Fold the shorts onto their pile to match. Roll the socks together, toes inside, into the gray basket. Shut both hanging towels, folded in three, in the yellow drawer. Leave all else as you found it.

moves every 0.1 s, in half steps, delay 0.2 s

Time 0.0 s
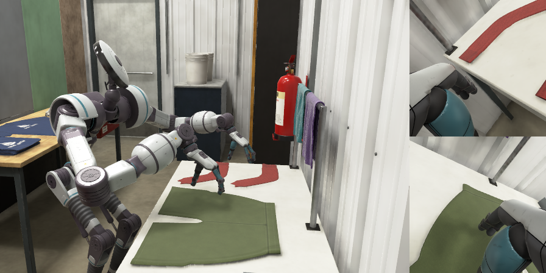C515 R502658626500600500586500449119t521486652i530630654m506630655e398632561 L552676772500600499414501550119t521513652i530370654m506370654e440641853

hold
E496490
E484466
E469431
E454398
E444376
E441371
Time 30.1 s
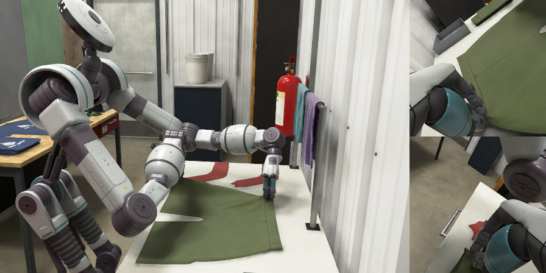C515 R467656653501600505512495599000t521554650i530569654m506569652e443639520 L569662615500600496513504599000t523446651i532430654m506433652e478621693

R495444462506500499500 L497466478506500499500m500506498
R495444458 L497466472506500499500
R495448454504500502500 L496470470504500500500t502476489
R496450450506500501500 L498470470504500500500
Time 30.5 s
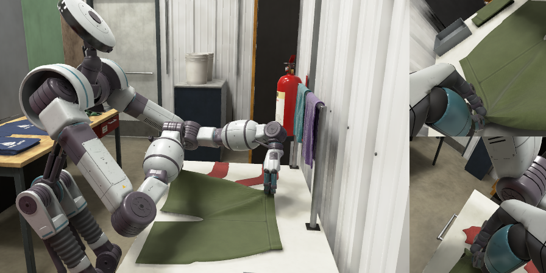C515 R467644646502600509512491599000t521554650i530569654m506569652e444636514 L569654612500600500513500599000t523445650i532430654m506433652e480618691

R495452444506500499500 L498470470504500500500t503475489i497522491
R495454440506500499500 L496472466504500500500
R493456438506500499500 L495476462504500500500m501507497
R494460436506500501500 L497476460506500499500t503475488i497522490
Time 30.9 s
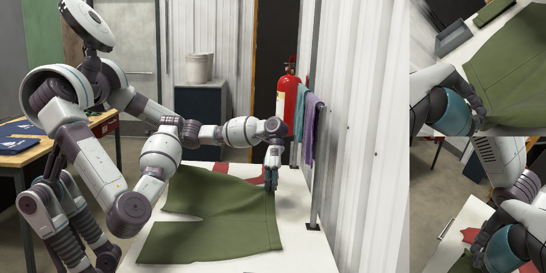C515 R466634636502599513512487598000t521554650i530569654m506569652e442631504 L568648606500600502513497599000t523445651i532430655m506433652e482616688

R494462432504500500500 L497476460506500499500
R493466428504500500500 L497480458i496522490
R493470426506500499500 L497482456504500500500t503475488
R493472424506500501500 L497482454504500500500
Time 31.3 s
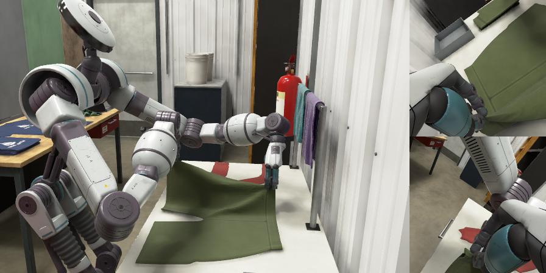C515 R464625623503599517512483598000t521554650i530569654m506569652e437626491 L567643598501600506513494599000t523445651i534431655m506433653e485613683

R492474420506500501500 L497482454506500499500
R492480418504500502500 L494488452506500499500e513484470
R492484418504500500500 L496488452i498523490e513482470
R492486418504500500500 L496490452504500500500
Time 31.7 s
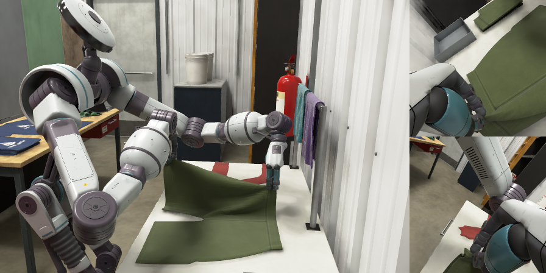C515 R463620607503598521512478597000t521554650i530569654m506569652e426619476 L566640589501600510513490599000t522445651i531430655m506433653e488611676

R492490416506500499500 L494494452504500500500
R492496414506500501500 L496496452504500500500
R492498414506500499500 L496496450504500498500
R494500416504500500500 L496498450506500497500
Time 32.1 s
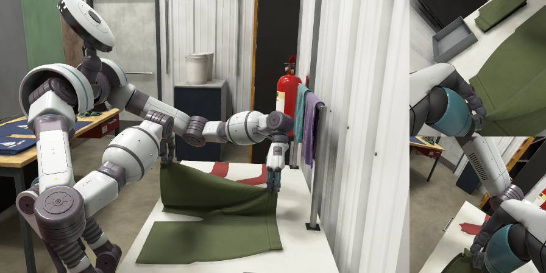C515 R461617591504597525512475596000t521554650i530569654m506569652e409609460 L565639579501599512512487598000t522445651i532430655m506433653e490607670

R494506416504500500500m500493497 L494504450506500499500
R494510418504500502500 L496504452504500500500
R492514418506500501500 L496506452504500500500
R492516418506500499500t504525489i499481492 L496508452504500500500
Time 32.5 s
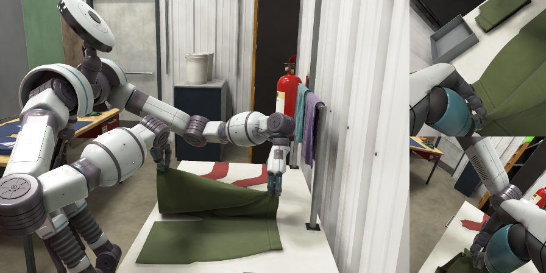C515 R460618574504596529512471595000t521554650i530569654m506569652e390597449 L565638569502599516512484598000t522445651i532430655m506433653e491605661

R492520420504500500500 L496510452504500498500
R493524422504500500500i500480492 L495512454504500498500
R493528424504500500500i501479491m500492497 L497514456506500499500
R495522440504500500500t505525488 L498512466
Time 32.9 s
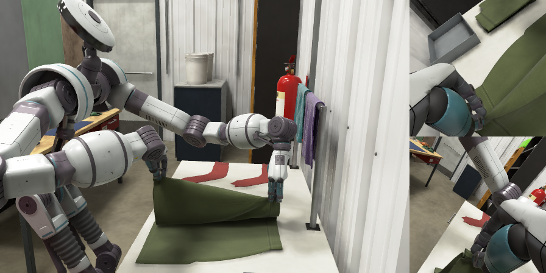C515 R458621558504594533512467594000t520554651i528570654m506569653e373580442 L564640560503598519512481597000t522444651i532430655m506433653e492603652

R496512470
Rt504523489m501492496
L500500502
R500498502
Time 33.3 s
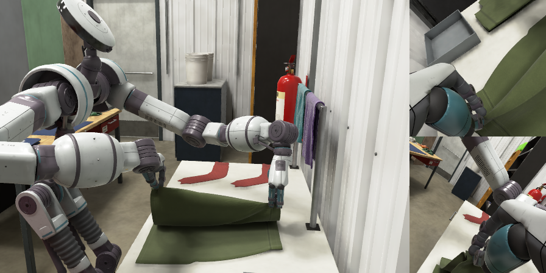C515 R457625548505593535512464593000t521557650i532565653m505569653e366565439 L563642554503598522512478597000t522444651i532430655m506433653e492601646

hold
R499504490 L499502494
R496518468502500500500 L498510482502500500500m500508497
R496530446504500500500 L498518470504500500500
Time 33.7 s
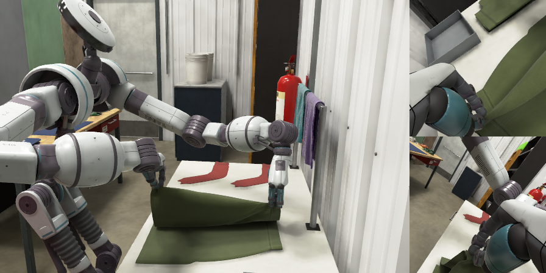C515 R457625548505594535512465593000t521557650i532565653m505569653e366565439 L563642554503598521512479597000t522444651i532430655m506433653e492601646

R494538434506500499500 L497522462506500499500e500486464
R494542434506500499500 L497524460t504474488e504480469
R495546440506500499500 L496526466504500498500e507478477
R496548446504500500500 L498524470504500498500e507474477
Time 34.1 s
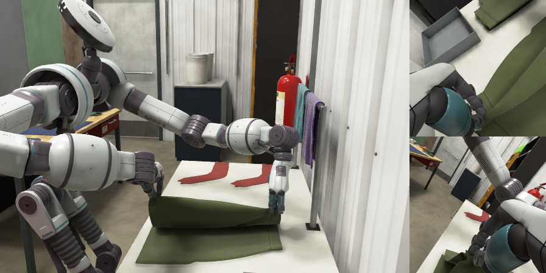C515 R456630538505592538512462592000t521557650i532565653m505569653e364555439 L563646548503597524512476596000t522445651i532430655m505433653e491600641

R494550450504500500500 L497526472504500500500i497524489m501508496e505472475
R494552452504500500500 L497530474504500500500e505476473
R495554458504500500500 L497530476504500500500e503476473
R496556464504500502500 L497532478504500500500e501480472
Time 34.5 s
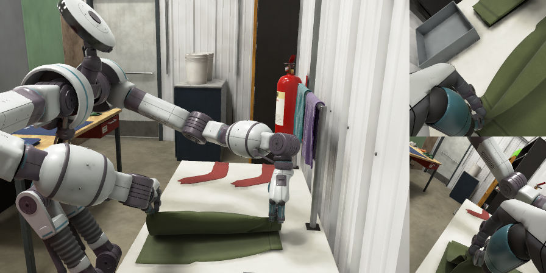C515 R455640527506591542511458590000t521557650i532565653m505569653e363551439 L562651542503596527512473595000t521444651i531430655m505433653e492595635

R496556468506500501500 L500532480504500498500e501482472
R497558472506500499500 L498536484504500500500e499484472
R497560478504500500500 L499534488504500500500e497484472
R498560484504500500500 L501532492504500500500e497484472
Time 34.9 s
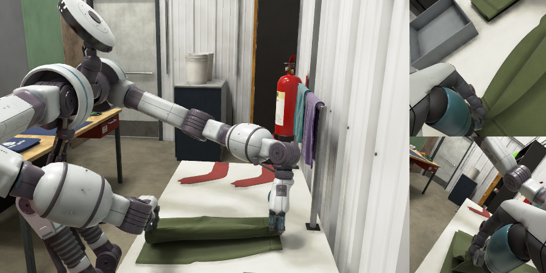C515 R454652520506589546511454588000t521557650i532565653m505569653e363557439 L561658538504595530512469594000t521444651i531430655m505433653e492590630

R499562488504500500500 L499536492504500500500e495488472
R499556492504500500500 L499534494504500498500e495494476
R500532496 L502518498e497496488
Le500498496
